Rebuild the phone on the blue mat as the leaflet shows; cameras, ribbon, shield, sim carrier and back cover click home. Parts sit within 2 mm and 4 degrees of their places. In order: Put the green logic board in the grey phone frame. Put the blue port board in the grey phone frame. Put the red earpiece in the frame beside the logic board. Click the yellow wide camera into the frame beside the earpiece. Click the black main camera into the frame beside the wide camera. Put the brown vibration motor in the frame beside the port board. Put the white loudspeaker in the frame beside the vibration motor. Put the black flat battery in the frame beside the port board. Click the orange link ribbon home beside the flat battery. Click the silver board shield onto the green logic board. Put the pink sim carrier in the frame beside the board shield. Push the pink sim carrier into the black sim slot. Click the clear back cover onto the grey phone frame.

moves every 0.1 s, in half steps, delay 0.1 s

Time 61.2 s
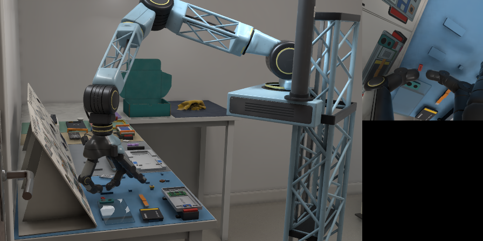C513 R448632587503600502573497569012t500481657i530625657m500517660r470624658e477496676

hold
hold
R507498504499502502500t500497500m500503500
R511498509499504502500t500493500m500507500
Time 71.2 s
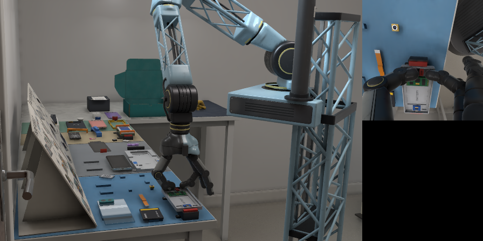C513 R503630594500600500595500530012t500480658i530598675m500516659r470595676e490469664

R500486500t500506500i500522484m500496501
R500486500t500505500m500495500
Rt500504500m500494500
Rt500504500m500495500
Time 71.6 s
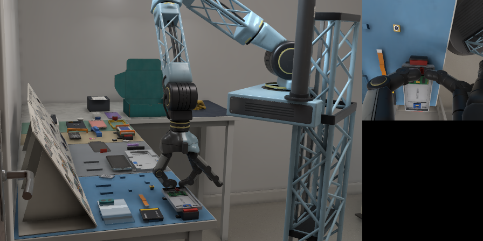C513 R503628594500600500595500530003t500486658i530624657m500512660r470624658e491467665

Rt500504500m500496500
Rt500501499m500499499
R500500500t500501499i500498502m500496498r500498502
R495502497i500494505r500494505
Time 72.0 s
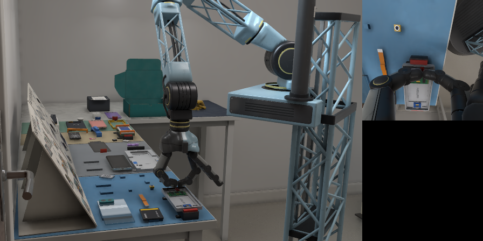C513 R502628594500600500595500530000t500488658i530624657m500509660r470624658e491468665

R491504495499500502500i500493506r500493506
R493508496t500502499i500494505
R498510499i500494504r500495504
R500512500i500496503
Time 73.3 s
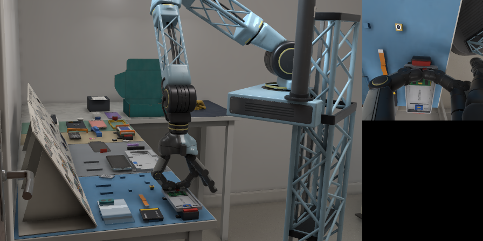C513 R501630593499600500595501530000t500488658i530610668m500508659r470611668e490469664

R500482500
R500468500
R502460501
R502470501
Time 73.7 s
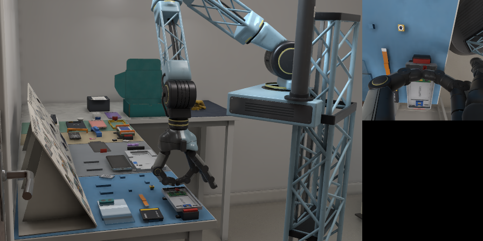C513 R501624593499600500595501530000t500487657i530610668m500508660r470611668e493465666

hold
hold
R500500500
Rt500501499
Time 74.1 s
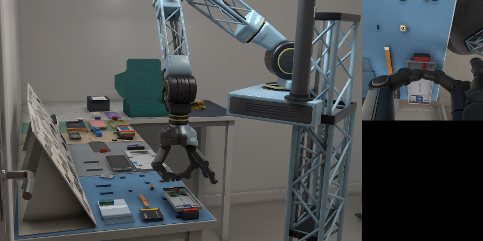C513 R501623593499600500595501530000t500487657i530610668m500508660r470611668e493464667

hold
R499500502
R490502510t500499500i500503498m500501500r500502498
R476506521501498498500t500495500i500508494m500507500r500508494
R460510537502494497500t500491501i500511492m500511501r500513490
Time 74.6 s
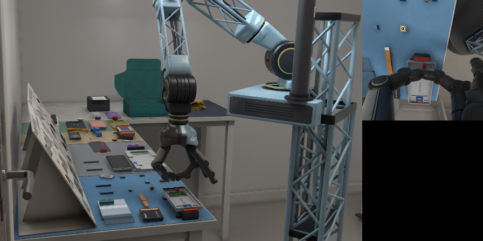C513 R500623594499600500595501530000t500487657i530611667m500508660r470611667e493464669

R450510547500490496500i500509493m500510501
R444510553500488496500t500495500i500506495r500507494
R443510555502488497500t500498500i500505496e483526564
R447514548502490497500i500503498
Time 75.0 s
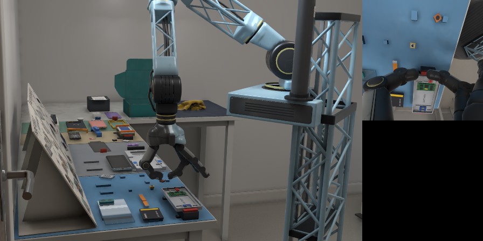C513 R490625603503600500593497537016t500479658i530622659m500519661r470624658e490469681

R456518539501492498500i500502499m500500499
R473522526t500501500
R485520514502498501500t500501500
R493514505
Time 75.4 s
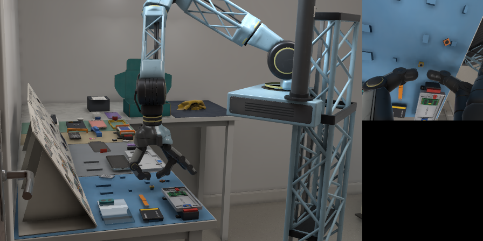C513 R482629610504600501591496541016t500479658i530625657m500519660r470625657e487473686

hold
R500500500500500500500
R502498501
hold
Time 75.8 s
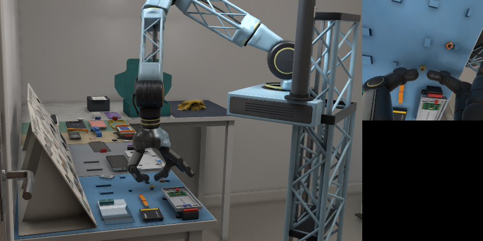C513 R482630611504600502591495541016t500479658i530625657m500519660r470625657e487474686

hold
R503506499500516500500
R503514499500528500500
R503518499500524500500
R502518501
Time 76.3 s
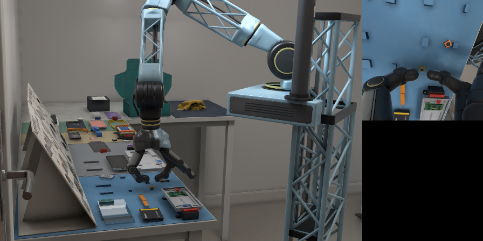C513 R482632611504600501595495530016t500479658i530625657m500519660r470625657e487474684

R502514501
R500512500
hold
R500504500
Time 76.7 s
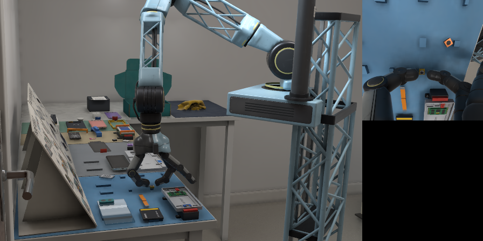C513 R482635611505600501596495528016t500479658i530625657m500519660r470625657e486476683

hold
Rt500503500m500497500
Rt500505500m500496500
Rm500496500
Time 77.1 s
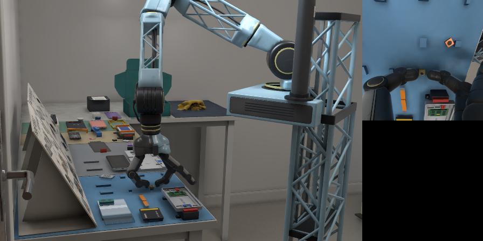C513 R482635611505600501596495528012t500481658i530625657m500517660r470625657e486476683

Rt500504500m500496500
Rt500503500m500496500
Rt500503500m500496500
Rt500500499m500499499r500499501
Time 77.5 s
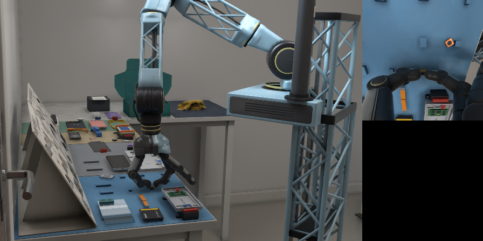C513 R482635611504600501596495528006t500485658i530625657m500514660r470625657e486476683

Rt500501498i500497502m500496497r500496504
R500498500i500495505r500494505
R500492500t500503498i500494505m500495498r500493506
R500482500i500492506m500494498r500492506
R502476501t500504498i500492506r500492506
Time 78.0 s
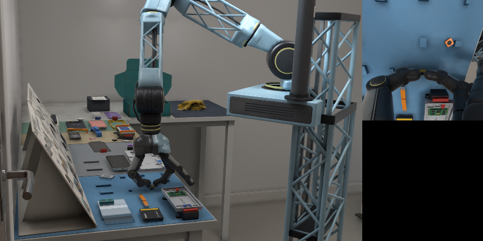C513 R482634611504600501596495528006t500484658i530619662m500513659r470618662e486475683

R501470503t500505498i500492506m500493497r500492506
R500470500i500492505r500492505
R500476500i500492505r500492505
R500488500i500492505m500492496r500492505
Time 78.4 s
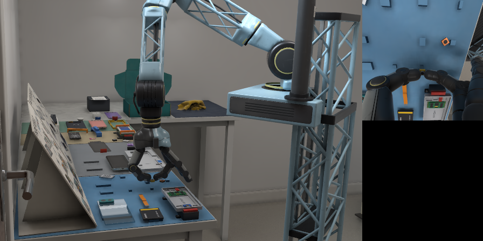C513 R482628611504600501596495528005t500484658i530609669m500513660r470608669e489471685

Ri500492505r500492505
Ri500493504r500493504
hold
R503498499
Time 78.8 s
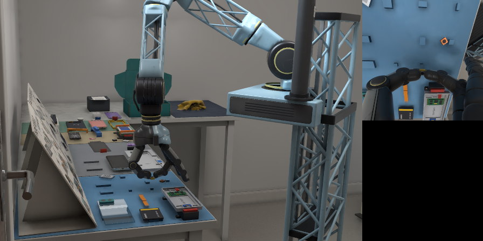C513 R482628611504600501596495528005t500484658i530600674m500513660r470599675e489470685

R507484492i500498501r500498500
R516472484
R532468465499500502500i500498501r500498501e514476480
R545474450498498503500e513478461
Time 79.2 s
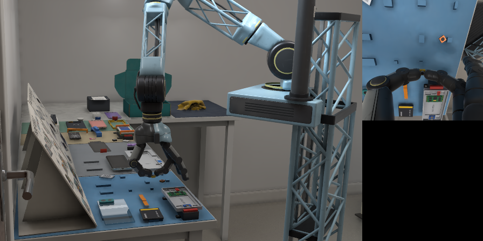C513 R485623608504600501596496528005t500484658i530598675m500513660r470597675e491467684

R556488440499498506500e511482442
R558502439e507490432
R549514447498498503500e501502434
R537522459e497508445
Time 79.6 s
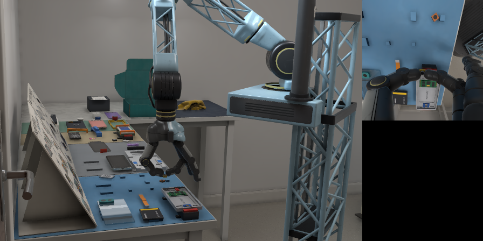C513 R496623596501600500596499529005t500484658i530597676m500513660r470596676e492465671

R523524476e494512462
R514524487e493516475
R505514496e494512490
Re497506498
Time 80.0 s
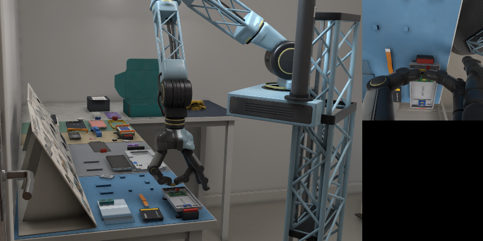C513 R499627592500600500595500530005t500484658i530597676m500513660r470596676e491468665

hold
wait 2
R500502500
R500506500
R500510500
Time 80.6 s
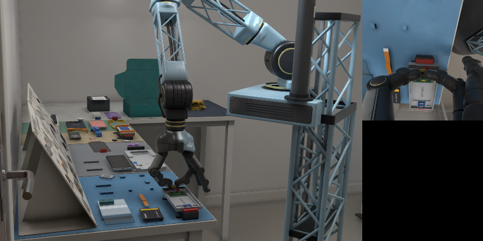C513 R499628592500600500595500530005t500484658i530597676m500513660r470596676e491468665

R500510500
R500510500
R500512500
R502514501
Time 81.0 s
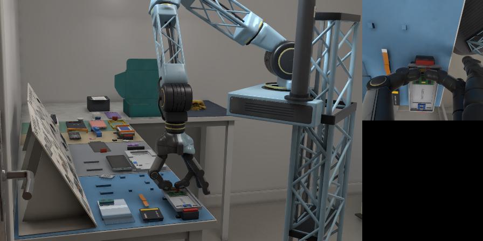C513 R499630592501600500595500530005t500484658i530597676m500513659r470596676e490470664

R500498500
hold
hold
hold
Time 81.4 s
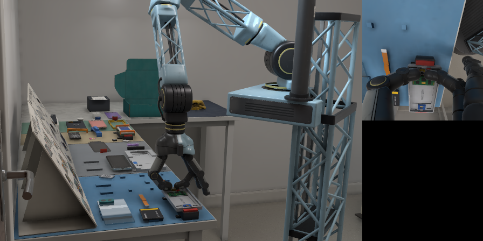C513 R499630592501600500595500530005t500484658i530597676m500513660r470596676e490469664

hold
hold
Rt500504497m500494497r500499500
Rt500502499m500498499
Rt500499500m500501500r500501500
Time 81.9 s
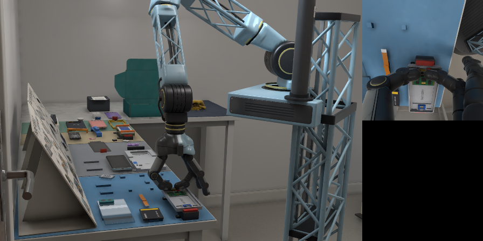C513 R499630592500600500595500530005t500484658i530597676m500513660r470595676e490469664

Rr500501500
Rt500498500m500501500
Rt500497500i500505497m500503500r500505497
Rt500497500m500503500
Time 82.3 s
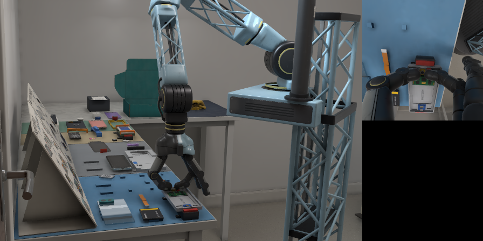C513 R499630592500600500595500530009t500482658i530599675m500515660r470598675e490469664

Rr500504498
Rt500503499i500524483m500499500r500525483
R502492501t500506499m500495500r500524483
R502484501t500506500
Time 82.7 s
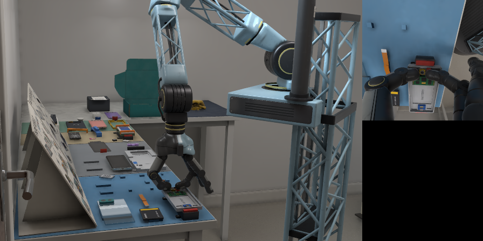C513 R499629592501600500595500530008t500483658i530618662m500515660r470618663e490469664

Rm500495500
R500494500t500504500m500495500
Rt500504500i500501499m500495500
Rt500504500
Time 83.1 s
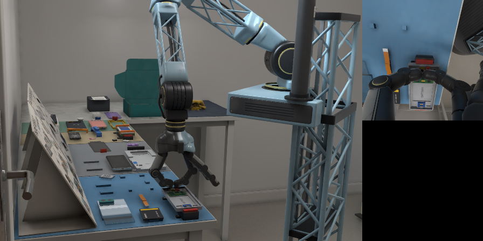C513 R499628592501600500595500530000t500488658i530624657m500509660r470624657e491468665

Rt500501499i500500501m500497499r500499501
Rt500502499i500496503m500496498r500496504
R500504500i500494505r500494505
R502508501i500492506r500492506
R502510501r500492506
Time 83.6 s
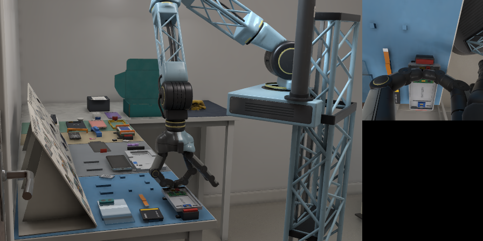C513 R499629592501600500595500530000t500489658i530619661m500508660r470618662e491468664

R500510500i500495504r500494505
R500512500t500502499i500496503r500495504
R500516500t500503498i500496503m500494497
R500518500t500504498i500493505m500492496r500495503
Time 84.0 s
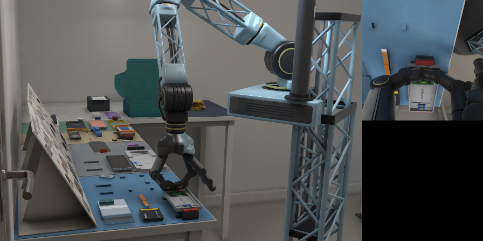C513 R499630592500600500595500530000t500489657i530614665m500508659r470612667e490469664

R499520502i500492505r500493505
Ri500492505r500492505
R500500500i500492505r500492504
Ri500492505r500495502
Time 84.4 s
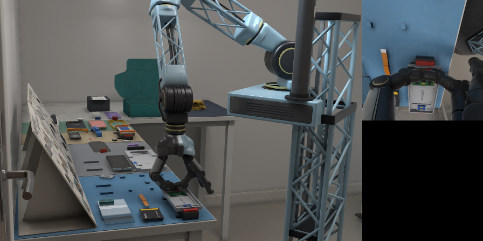C513 R499630592500600499595500530000t500490655i530605671m500508658r470605672e490469663

Ri500492504r500495502
Rr500494503
Ri500496502
Ri500498501r500496502
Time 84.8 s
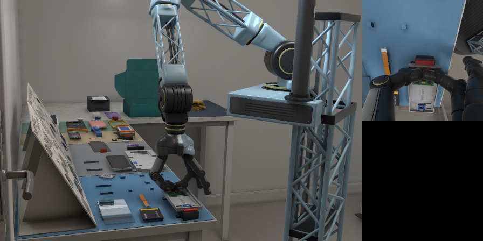C513 R499630592500600500595500530000t500489657i530597675m500508659r470597675e490469664

hold
R501494503
R501480503i500499500
R501478503
